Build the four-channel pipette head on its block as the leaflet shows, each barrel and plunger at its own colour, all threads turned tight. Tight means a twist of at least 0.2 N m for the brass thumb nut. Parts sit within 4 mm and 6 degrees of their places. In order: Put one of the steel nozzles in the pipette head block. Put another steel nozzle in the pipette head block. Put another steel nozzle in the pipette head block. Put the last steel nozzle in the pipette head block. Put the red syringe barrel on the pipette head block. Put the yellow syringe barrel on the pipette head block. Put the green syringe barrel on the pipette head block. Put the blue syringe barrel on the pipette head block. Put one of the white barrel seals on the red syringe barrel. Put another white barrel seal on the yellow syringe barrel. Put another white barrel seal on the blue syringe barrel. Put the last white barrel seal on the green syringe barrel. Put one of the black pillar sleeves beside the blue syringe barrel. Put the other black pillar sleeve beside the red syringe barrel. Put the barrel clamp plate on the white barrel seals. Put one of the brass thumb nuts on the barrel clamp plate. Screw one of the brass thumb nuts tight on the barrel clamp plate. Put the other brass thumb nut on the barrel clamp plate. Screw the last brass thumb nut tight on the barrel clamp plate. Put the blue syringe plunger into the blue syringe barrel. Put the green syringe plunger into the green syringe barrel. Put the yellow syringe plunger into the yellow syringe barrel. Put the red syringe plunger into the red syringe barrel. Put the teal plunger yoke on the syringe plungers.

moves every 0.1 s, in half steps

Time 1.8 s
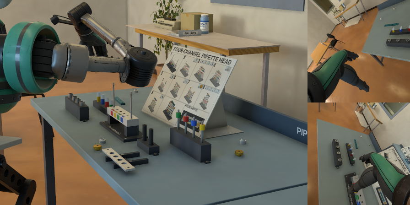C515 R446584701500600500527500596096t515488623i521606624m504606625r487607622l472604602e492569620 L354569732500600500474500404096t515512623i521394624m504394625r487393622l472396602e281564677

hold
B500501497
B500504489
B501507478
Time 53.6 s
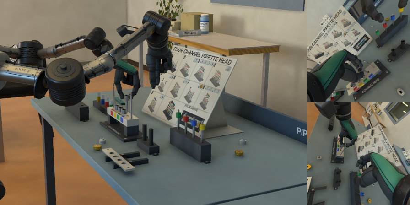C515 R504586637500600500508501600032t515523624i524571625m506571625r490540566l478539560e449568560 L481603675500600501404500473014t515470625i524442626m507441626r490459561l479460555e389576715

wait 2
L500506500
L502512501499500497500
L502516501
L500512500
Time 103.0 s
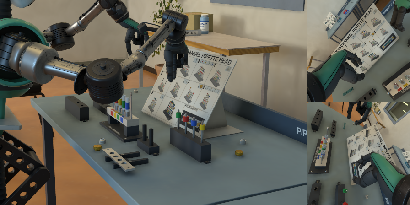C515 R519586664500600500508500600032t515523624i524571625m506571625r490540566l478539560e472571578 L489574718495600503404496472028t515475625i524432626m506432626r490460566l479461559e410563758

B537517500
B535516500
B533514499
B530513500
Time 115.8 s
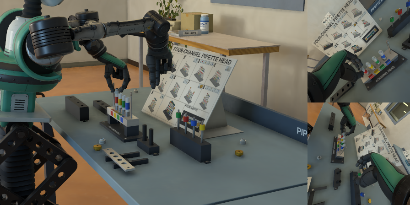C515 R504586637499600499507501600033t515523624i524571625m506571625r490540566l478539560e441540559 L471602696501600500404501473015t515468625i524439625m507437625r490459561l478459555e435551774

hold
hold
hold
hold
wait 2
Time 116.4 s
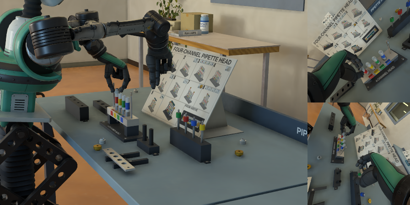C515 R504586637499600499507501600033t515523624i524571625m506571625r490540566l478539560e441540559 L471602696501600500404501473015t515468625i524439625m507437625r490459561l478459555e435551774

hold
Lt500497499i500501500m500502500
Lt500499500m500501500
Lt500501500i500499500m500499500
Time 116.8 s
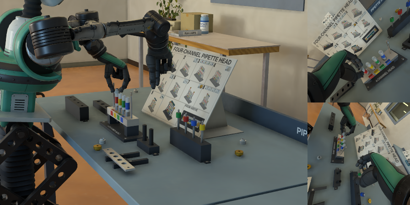C515 R504586637499600499507501600033t515523624i524571625m506571625r490540566l478539560e441540559 L471602696501600500404501473015t515468625i524439625m507437626r490459561l478459555e435551774

Lt500501500i500498500
Lt500502500i500497500m500498500
Lt500503500i500497500m500497500
Lt500507500i500494500m500494500r500500501l500500501
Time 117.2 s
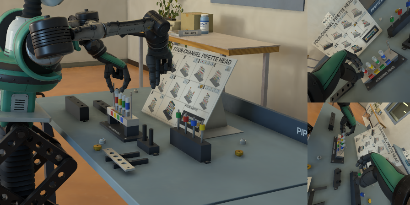C515 R504586637499600499507501600033t515523624i524571625m506571625r490540566l478539560e441540559 L471602696501600500404501473020t515471625i524436625m507435625r490459561l478459555e435551774

Lt500507500i500493500m500494500r500500502l500500502
Lm500497500
Lm500499500r500500502l500500502
Lr500500502
Lr500500502
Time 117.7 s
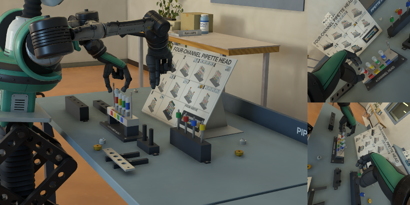C515 R504586637499600499507501600033t515523624i524571625m506571625r490540566l478539560e441540559 L471602696501600500404501473033t515477625i524429625m507429625r490459564l478460558e435551774

L500494500r500500502l501501501
L498476499
L500456504r500501501
L502448525l500501501
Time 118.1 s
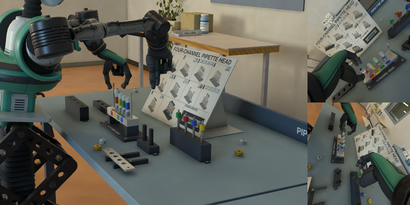C515 R504586637499600499507501600033t515523624i524571625m506571625r490540566l478539560e441540559 L470597696501600500404501473033t515477625i524429625m507429625r490460566l479460559e435549774

L504456554500498500500
L507482585500496500500e435494565
L509506605500496500500
L509516614500496500500
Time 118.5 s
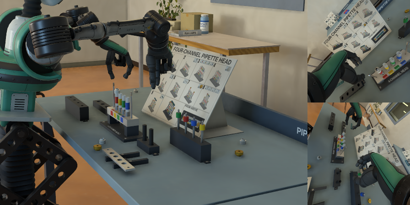C515 R504585637500600500507500600033t515523624i524571625m506571625r490540566l478539560e441540559 L472592712501600500404501471033t515477625i524429625m507429625r490460566l478461560e422548786

L508520613499496502500
L508516612500496500500
L508516612500496500500
L509516614500496500500
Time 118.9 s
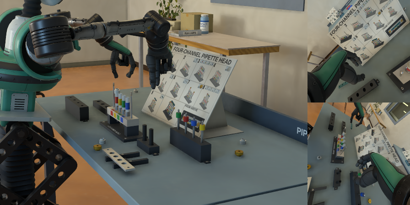C515 R504586637499600500507500600033t515523624i524571625m506571625r490540566l478539560e441540559 L473596735501600500405500468033t515477625i524429625m507429625r490460566l478461560e401553798

L509518614500496500500e408510524
L509518614501496498500e416508515
L510516612501496498500e423508511
L510516612500496500500e437506504
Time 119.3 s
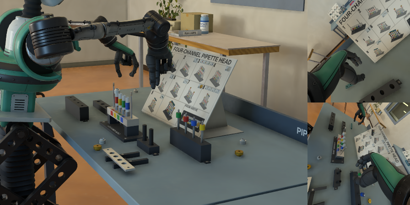C515 R504585637500600500507501600033t515523624i524571625m506571625r490540566l478539560e441540559 L475600760501600500406501466033t515477625i524429625m507429625r490460566l478461560e382556802

L510518612500494500500
L509518614
L509518614500496500500
L510516612502496501500
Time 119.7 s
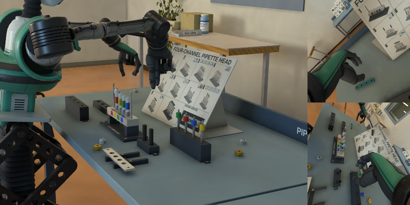C515 R504586637500600500507501600033t515523624i524571625m506571625r490540566l478539560e441540559 L477604784500600499407500463033t515477625i524429625m507429625r490460566l478461560e373557802

L510518612503496499500
L509516614501494498500
L509516614
L510516612500496500500
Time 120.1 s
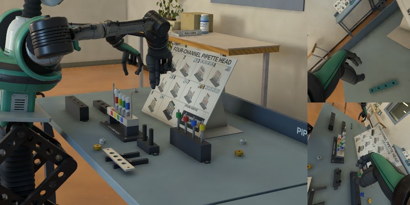C515 R504586637500600500507501600033t515523624i524571625m506571625r490540566l478539560e441540559 L478608808500600499408500460033t515477625i524429625m507429625r490460566l478461560e371558802

L510518612502496501500e517498501
L510520612503496499500
L510522608501496498500
L508544589501496498500
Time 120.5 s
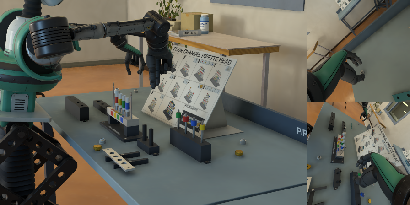C515 R504586637500600500507501600033t515523624i524571625m506571625r490540566l478539560e441540559 L480612831500600500409500458033t515477625i524429625m507429625r490460566l478461560e376559802

L505558566
L501558536
L501544512
L500524500500498500500
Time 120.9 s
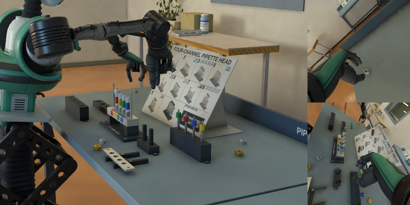C515 R504586637500600499507501600033t515523624i524571625m506571625r490540566l478539560e441540559 L480623840501600500410500457033t515477625i524429625m507429625r490460566l478461560e380562802

hold
hold
hold
hold
L501516498502500501500
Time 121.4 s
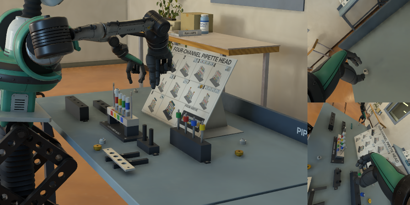C515 R504586637500600499507501600033t515523624i524571625m506571625r490540566l478539560e441540559 L480624840501600500410500456033t515477625i524429625m507429625r490460566l478461560e380562802

L499534497
L499542497
L498538499
L498530499
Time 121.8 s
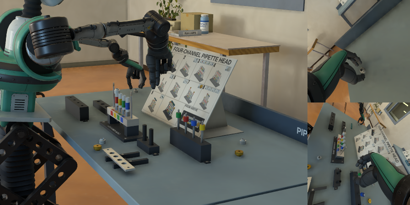C515 R504586637499600499507501600033t515523624i524571625m506571625r490540566l478539560e441540559 L480631840500600500410500456033t515477625i524429625m507429625r490460566l478461560e381565802

L500520500
L501510498
hold
hold
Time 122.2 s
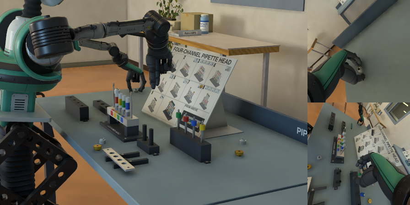C515 R504586637500600499507501600033t515523624i524571625m506571625r490540566l478539560e441540559 L480635840500600501410500456033t515477625i524429625m507429625r490460566l478461560e382566802

hold
L499498502t500493500i500505500m500505500
hold
L499498502t500493500i500505500m500505500
Lt500494500i500505500m500505500
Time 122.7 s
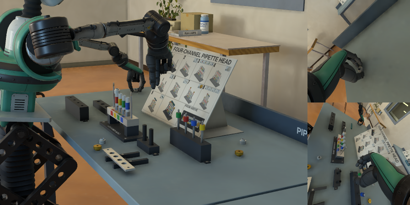C515 R504586637500600499507501600033t515523624i524571625m506571625r490540566l478539560e441540559 L480634840500600501410500456022t515471625i524434625m507434625r490460566l478461560e382566802

Lt500495500i500505500m500505500
Lt500494500i500505500m500505500
Lt500499499i500505500m500500499
Lt500495499i499501500m500502499
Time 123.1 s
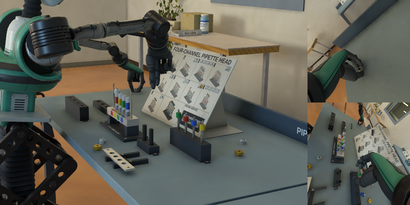C515 R504586637500600499507501600033t515523624i524571625m506571625r490540566l478539560e441540559 L480634840500600501410500456015t515469625i524439626m507437626r490460566l478461560e382566802

Lt500493498i499501499m500503499r500499498l501499498
Lt501492498m500504499r500500497l501500497
L500500500i500503499r500500497l501500497
Lt501494498r500500497l500500498
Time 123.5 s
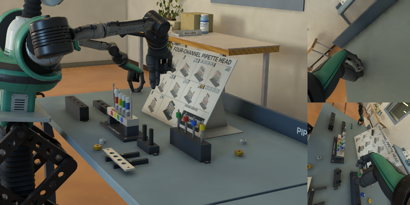C515 R504586637499600499507501600033t515523624i524571625m506571625r490540566l478539560e441540559 L480634840500600501410500456014t515467625i524438626m507437626r490460563l479461557e382566802

hold
hold
Lr500499499l500499499
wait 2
L500476500
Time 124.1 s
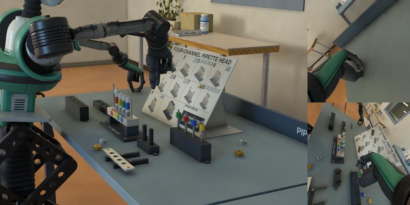C515 R504586637499600499507501600033t515523624i524571625m506571625r490540566l478539560e441540559 L480634840500600501410500456014t515467625i524438626m507437626r490459561l479460555e382566802

L499454493500502500500e490480502
L497442468
L495444438500502500500
L495454410500502500500
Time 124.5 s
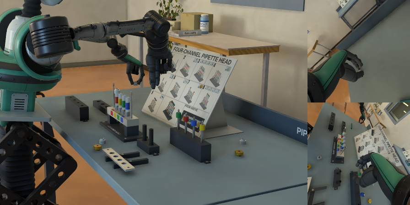C515 R504586637499600499507501600033t515523624i524571625m506571625r490540566l478539560e441540559 L480623831500600501410501457014t515467625i524438626m507437626r490459561l479460555e377562802

L494464394500504500500
L493470389
L492470388499504502500
L492470387499504502500
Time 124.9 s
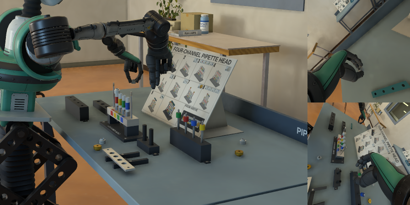C515 R504586637499600499507501600033t515523624i524571625m506571625r490540566l478539560e441540559 L479617811501600501409501459014t515467625i524438626m507437626r490459561l479460555e372560802

L494470387499504502500
L494472387497504501500
L494472387497504501500e514490502
L494470387500504500500e528488502
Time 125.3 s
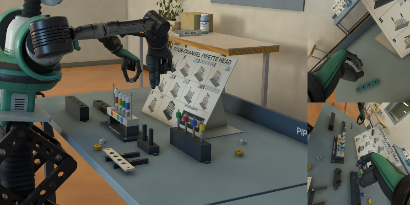C515 R504586637499600499507501600033t515523624i524571625m506571625r490540566l478539560e441540559 L478610785501600501408501462014t515467625i524438626m507437626r490459561l479460555e373559802

L494470387500504500500e534490502
L492472388499504502500
L493470389499504502500
L493470389499506502500
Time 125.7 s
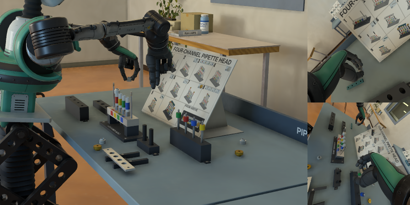C515 R504585637500600499507501600033t515523624i524571625m506571625r490540566l478539560e441540559 L477604761500600501407501464014t515467625i524438626m507437626r490459561l479460555e382557802

L493470389
L494470387500504500500
L494470387500504500500e588480476
L493470389499504502500e591476469
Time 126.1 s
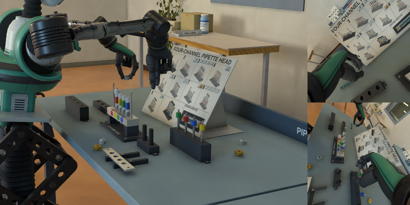C515 R504585637500600499507501600033t515523624i524571625m506571625r490540566l478539560e441540559 L476598738501600501406501467014t515467625i524438626m507437626r490459561l479460555e399555799

L493470389499504502500e596476458
L494472387500504500500e598476450
L494470387498504499500
L493470389500504500500
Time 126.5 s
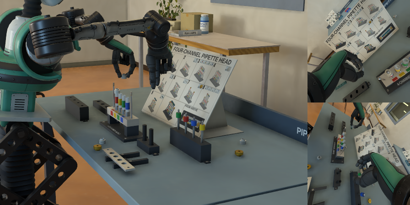C515 R504586637499600499507501600033t515523624i524571625m506571625r490540566l478539560e441540559 L475592714500600500405501470014t515467625i524438626m507437626r490459561l479460555e420550788

L493472389500504500500
L494480392
L495494401499504502500e563484419
L495522425e544494437
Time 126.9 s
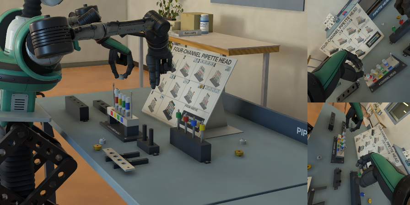C515 R504586637499600499507501600033t515523624i524571625m506571625r490540566l478539560e441540559 L474589692500600501404500472014t515467625i524438626m507437626r490459561l479460555e436546771

L497546454498502499500
L498550481
L500536496
L500518500
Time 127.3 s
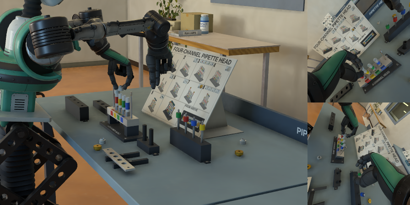C515 R504586637500600499507501600033t515523624i524571625m506571625r490540566l478539560e441540559 L474598688500600500404500472014t515467625i524438626m507437626r490459561l479460555e440548766

L500506500
hold
hold
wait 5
L497502501503500499500
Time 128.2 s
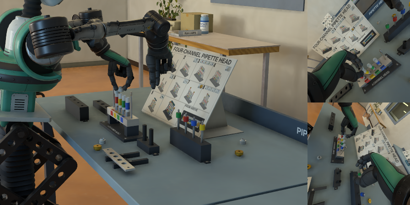C515 R504586637499600499507501600033t515523624i524571625m506571625r490540566l478539560e441540559 L474598688500600500404500473014t515467625i524438626m507437626r490459561l479460555e440549766

L496506500505500498500
L496508500
L498510499503500499500
L500514500
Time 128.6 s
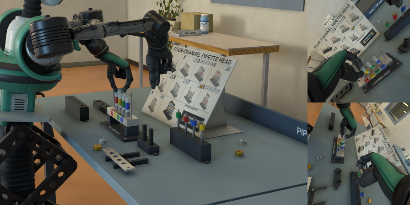C515 R504586637499600499507501600033t515523624i524571625m506571625r490540566l478539560e441540559 L474600688501600503404502473014t515467625i524438626m507437626r490459561l479460555e441549765

L500514500
hold
hold
hold
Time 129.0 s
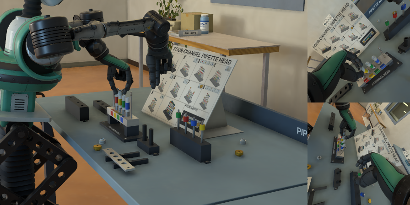C515 R504586637499600499507501600033t515523624i524571625m506571625r490540566l478539560e441540559 L474602688501600503404502473014t515467625i524438626m507437626r490459561l479460555e441550765

Lt500497499i499502499m500502499
L500500500t500499500i500501500m500501500
Lt500501500i500499500m500499500
Lt500501500i500498500m500498500
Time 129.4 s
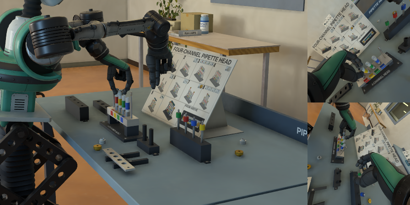C515 R504586637499600499507501600033t515523624i524571625m506571625r490540566l478539560e441540559 L474602688501600503404502473017t515469625i524438626m507437626r490459561l479460555e441550765

Lt500502500i500497500m500497500
Lt500503500i500497500m500497500
Lt500508500i500492500m500493500r500500502l500500501
Ll500500502
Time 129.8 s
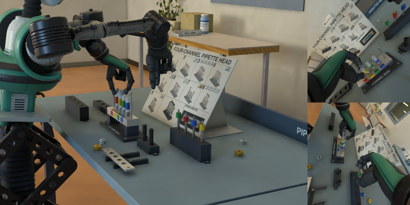C515 R504586637499600499507501600033t515523624i524571625m506571625r490540566l478539560e441540559 L474602688501600503404502473028t515474625i524432625m507431626r490459562l478460556e441550765

hold
Li499499500m499499500r500500502l500500502
hold
Lr500500502
R510504502500504500500 L500488500l500501501
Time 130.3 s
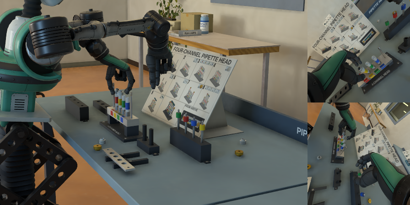C515 R504586637500600499507501600033t515523624i524571625m506571625r490540566l478539560e441540559 L474602688501600503404502473033t515477625i523429625m506429626r490459565l478460558e441550765

R527514504500512500500 L500468500r500501501
R549526507500520500500 L498448504500502500500e491462505
R571538513500528500500 L497434507500504500500l501500501e482436511
R585544517500534500500 L493434521500510500500e470448532
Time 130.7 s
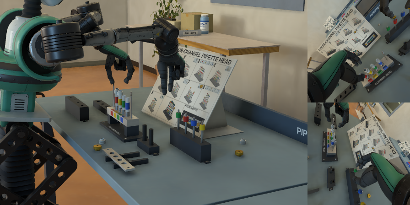C515 R513591639499600499520501598033t515523624i524571625m506571625r490540566l478539560e448543561 L473592689502600503403502474033t515477625i523429625m506429626r490460566l478461559e439542766

R590548519500538500500 L485444542499520502500e454476558
R592548520499538497500 L480462559499530502500
R592548520499538497500 L475480570499536502500
R593548518499538497500 L473494573499538502500e415544591
